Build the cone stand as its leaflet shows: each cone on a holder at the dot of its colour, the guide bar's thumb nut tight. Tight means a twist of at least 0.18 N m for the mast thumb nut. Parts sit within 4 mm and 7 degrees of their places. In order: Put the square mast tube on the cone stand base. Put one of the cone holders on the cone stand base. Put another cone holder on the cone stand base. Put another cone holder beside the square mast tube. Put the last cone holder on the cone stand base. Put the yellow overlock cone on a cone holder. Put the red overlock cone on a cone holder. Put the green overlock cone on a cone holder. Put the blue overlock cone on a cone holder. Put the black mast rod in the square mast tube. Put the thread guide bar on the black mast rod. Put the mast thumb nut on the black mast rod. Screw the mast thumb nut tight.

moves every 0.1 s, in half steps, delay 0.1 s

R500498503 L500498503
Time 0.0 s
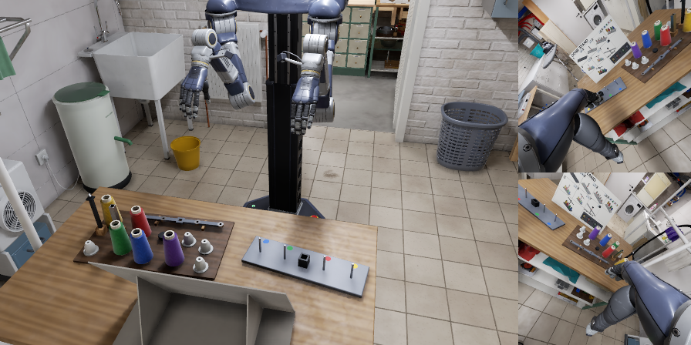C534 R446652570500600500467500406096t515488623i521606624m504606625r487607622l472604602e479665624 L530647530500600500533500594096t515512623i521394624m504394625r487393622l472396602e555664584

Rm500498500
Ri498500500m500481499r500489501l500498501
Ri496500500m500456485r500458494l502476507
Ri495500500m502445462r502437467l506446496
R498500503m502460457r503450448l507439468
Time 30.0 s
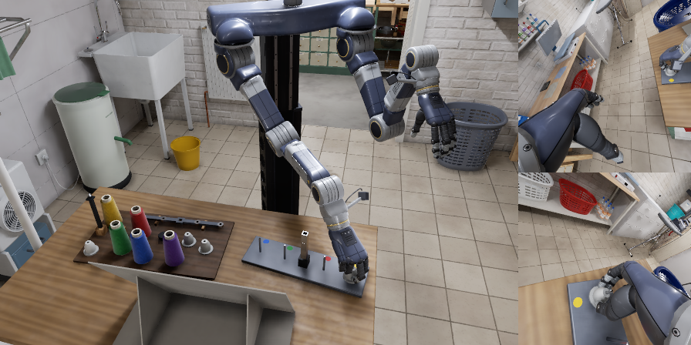C534 R558711432501600500545500411023t515527624i524564626m506565625r490543556l478542551e516661527 L615647491500600500473500596096t515512623i521394624m504394625r487393622l472396602e605664550

R498500503t500499500i500501500m500501500
Rt500498500i500502500m500502500
Rt500497500i500503500m500503500
Rt500496500i500504500m500504500
Rt500493500i500510500m500508500r500498503l501498502
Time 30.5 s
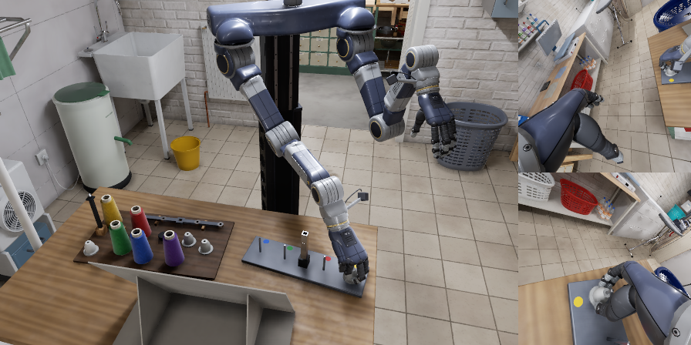C534 R558712432501600500546500411028t515524625i524567626m506567625r490543556l478542551e516661527 L615647491500600500473500596096t515512623i521394624m504394625r487393622l472396602e605664550

Rm500507500r500496505l500498505
Rm500505500r500499505l500499504
Ri500501500r500499503l500499502
Rr500500502l500500502
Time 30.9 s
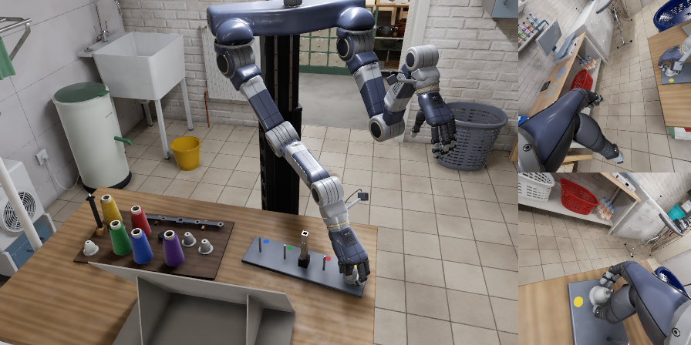C534 R558712432501600500545500411043t515518625i524576626m506575625r490540560l478540555e516661527 L615647491500600500474500596096t515512623i521394624m504394625r487393622l472396602e605664550

R499484502r500500502
R499462502r500500502l501500502
R499434502500504500500r500500502l501500502
R499410502502510501500r500500502
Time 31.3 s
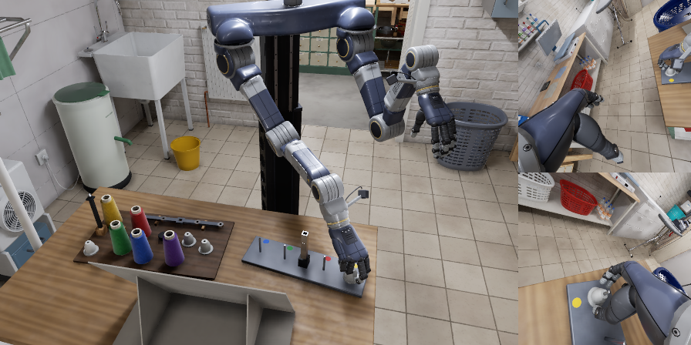C534 R558708432501600500545500411044t515517625i524576626m506576625r490541563l478540557e516660527 L615647491500600500474500596096t515512623i521394624m504394625r487393622l472396602e605664550

R490398503500516503500r500500502l500500502
R476396505500518503500r500500502e524478495
R454410509502520501500
R426432513502522501500
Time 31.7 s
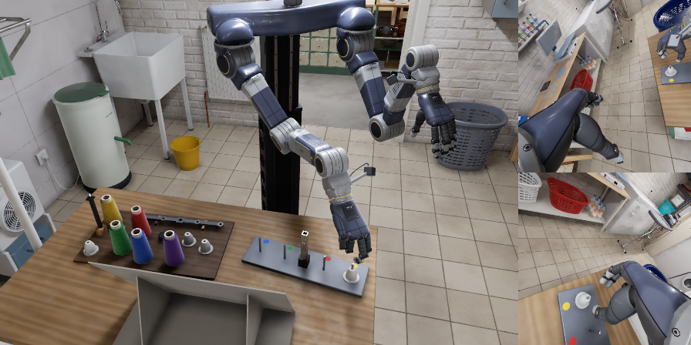C534 R556688432499600500536500407044t515517625i524576626m506576625r490540565l479539559e520657527 L615647491500600500474500596096t515512623i521394624m504394625r487393622l472396602e605664550

R405456515500522503500
R394476517502520504500
R391492517503520502500
R389500516503522502500
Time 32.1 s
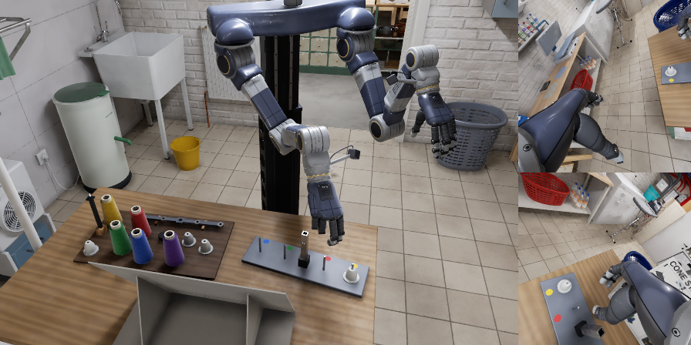C534 R538677436498600501521501402044t515517625i524576626m506576625r490540566l478539560e518660528 L615647491500600500474500596096t515512623i521394624m504394625r487393622l472396602e605664550

R391502517502522504500
R391502517500520503500
R391502517500520503500e479516505
R390502519500522503500e482512501
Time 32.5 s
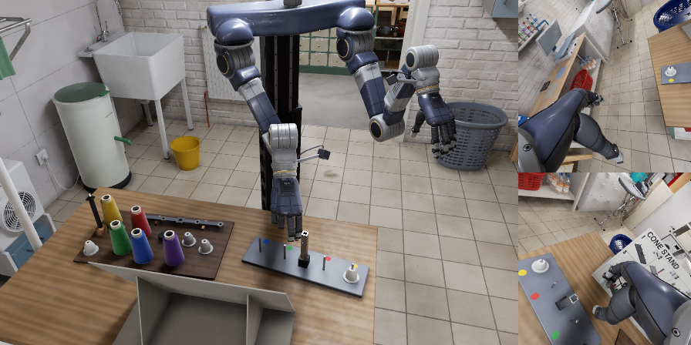C534 R515677439497600502505502400044t515517625i524576626m506576625r490540566l478539560e512665530 L615647491500600500474500596096t515512623i521394624m504394625r487393622l472396602e605664550

R393502518502522504500
R393502518502522504500
R393504518500520503500
R394502517500520503500
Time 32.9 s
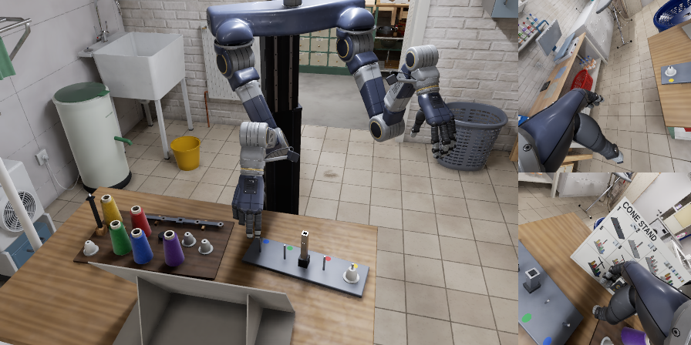C534 R491677443495600503488503401044t515517625i524576626m506576625r490540566l478539560e507668531 L615647491500600500474500596096t515512623i521394624m504394625r487393622l472396602e605664550

R394500517500522503500
R393500518500522503500
R394502520500520503500
R395502518500520503500
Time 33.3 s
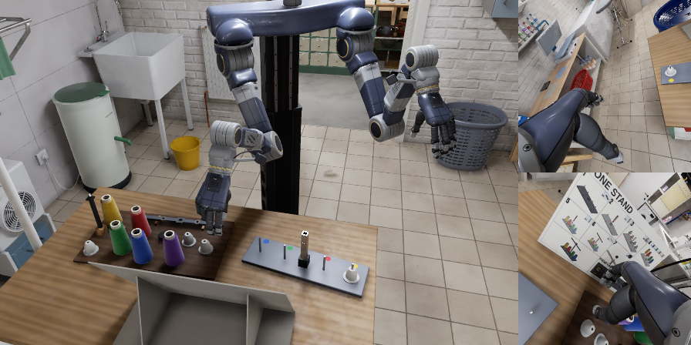C534 R468678447494600504472503404044t515517625i524576626m506576625r490540566l478539560e501669529 L615647491500600500474500596096t515512623i521394624m504394625r487393622l472396602e605664550

R394502517500522503500e479490478
R394500517500522503500
R395500518500520503500
R394502520500520503500
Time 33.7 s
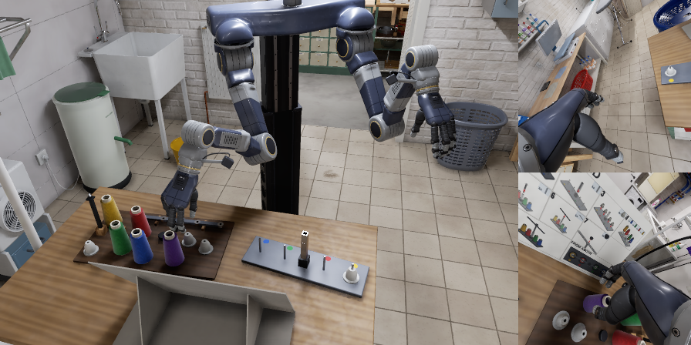C534 R445679451494600506457503410044t515517625i524576626m506576625r490540566l478539560e496668524 L615647491500600500473500596096t515512623i521394624m504394625r487393622l472396602e605664550

R393502518500522503500
R393502518500522503500
R395500518500522503500
R395500518500520503500
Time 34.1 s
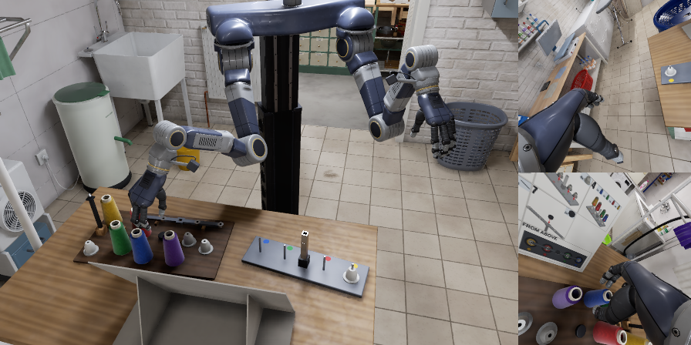C534 R421679455494599508443503418044t515517625i524576626m506576625r490540566l478539560e487665518 L615647491500600500473500596096t515512623i521394624m504394625r487393622l472396602e605664550

R395500518499520504500
R394502520499522504500e453474473
R394504520500522503500
R395506518500520503500
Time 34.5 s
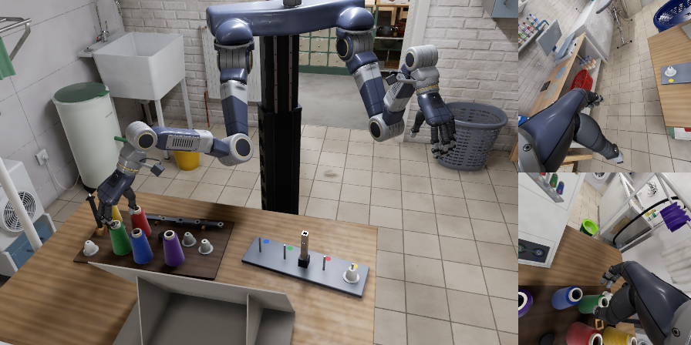C534 R398680459493599509431502428044t515517625i524576626m506576625r490540566l478539560e477660512 L615647491500600500474500596096t515512623i521394624m504394625r487393622l472396602e605664550

R398516518499520504500
R404530517499522504500
R418550514499520504500
R440574511499516504500
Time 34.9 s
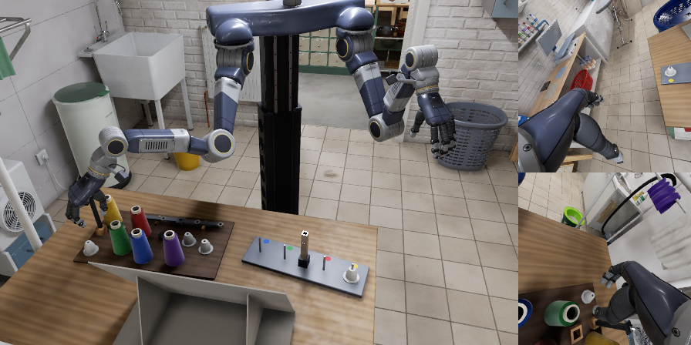C534 R375684463493599511420502440044t515517625i524576626m506576625r490540566l478539560e463655509 L615647491500600500474500596096t515512623i521394624m504394625r487393622l472396602e605664550

R465580507500512503500
R488568503
R502546501
hold
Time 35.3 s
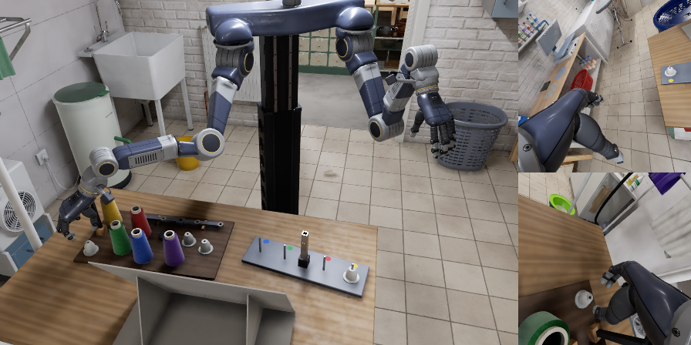C534 R366700464493599512415501447044t515517625i524576626m506576625r490540566l478539560e457656512 L614647491500600500474500596096t515512623i521394624m504394625r487393622l472396602e605664550

R503502502
hold
hold
hold
hold
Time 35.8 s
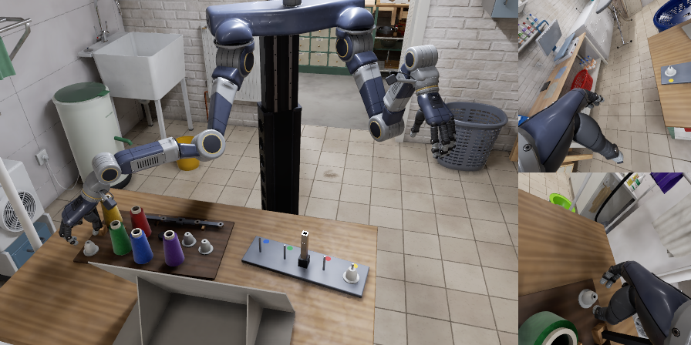C534 R366703464493599512415500447044t515517625i524576626m506576625r490540566l478539560e458657513 L614647491500600500473500596096t515512623i521394624m504394625r487393622l472396602e605664550

R503496502
hold
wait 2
R503512502
R503528502
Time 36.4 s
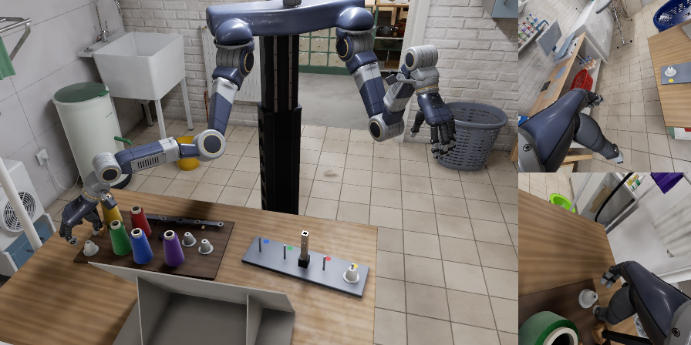C534 R366702464493599512415500447044t515517625i524576626m506576625r490540566l478539560e458657513 L615647491500600500473500596096t515512623i521394624m504394625r487393622l472396602e605664550

R502536504499500502500
R502536504t500505500i500495500m500496500
R502530504i500494500
R500520503t500505500i500494500m500496500
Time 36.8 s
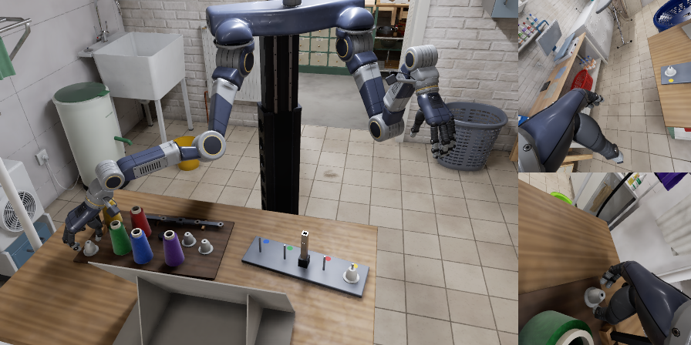C534 R367710464492599512415500447042t515518625i524575626m506575625r490540566l478539560e458659515 L615647491500600500474500596096t515512623i521394624m504394625r487393622l472396602e605664550

R502510501t500505500i500494500m500496500
Rt500505500i500494500m500496501
Rt500505500i500494500m500496501
Rt500505500i500494500m500495500
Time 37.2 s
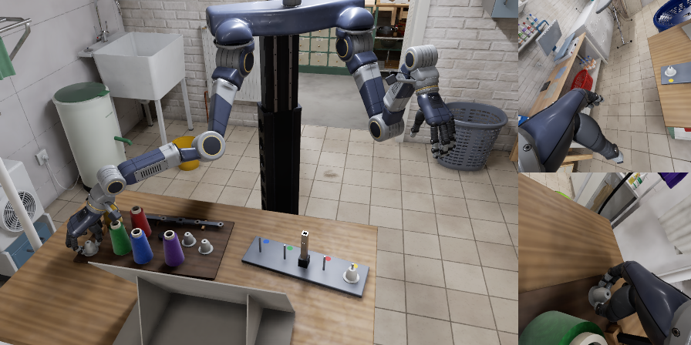C534 R367713464492599512415500447029t515525625i524567626m506570625r490540566l478539560e457659516 L615647491500600500474500596096t515512623i521394624m504394625r487393622l472396602e605664550

Rt500500499i500499500m500494500
Rm500494499
Rt501506499i499495499m500499499
Rt501512498i499493498m500499498r500500498l500500498
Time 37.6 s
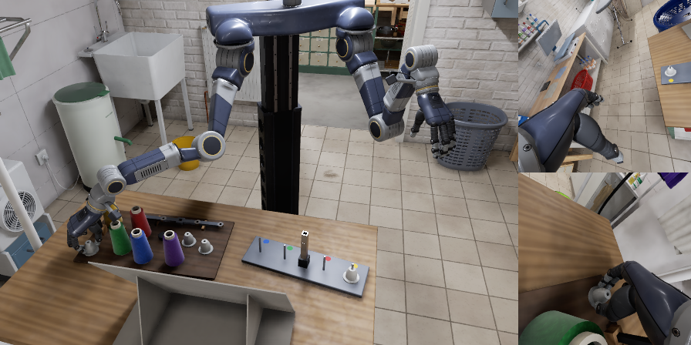C534 R367713464492599512415500447025t515524624i524565626m506564626r490540566l478539560e457659516 L615647491500600500473500596096t515512623i521394624m504394625r487393622l472396602e605664550

R502494504t500510499i499495499m500500499r500500497l501500497
R502472504t501509498m500497499
R500446503t501510498i499494498r500500497l501501497e507486483
R502416501498494499500t502510498i499493498m500496499r500500497
